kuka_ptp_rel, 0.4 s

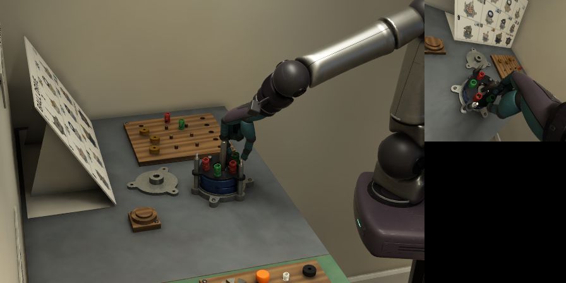R joints -39 -1 -12 107 -37 57 73, 463 109 81, 0 0 -100, 87 -50 0, 13, tips 15 27 125, 15 67 126, 7 44 68, -10 41 60, -22 40 54. Torso joints 493. Base. Camera 454 1466 844, 4 -88 -48, -100 -6 3

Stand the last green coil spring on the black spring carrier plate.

PTP_REL {A1 0.32, A2 -0.78, A3 -0.15, A4 -2.34, A5 1.10, A6 2.15, A7 -2.79}
GRIP(12.2)
SET_middle({middle_x 0.1, middle_y -0.1, middle_z 2.4})
SET_ring({ring_x -0.3, ring_y 0.0, ring_z 2.7})
SET_little({little_x -0.3, little_y 0.4, little_z 2.1})
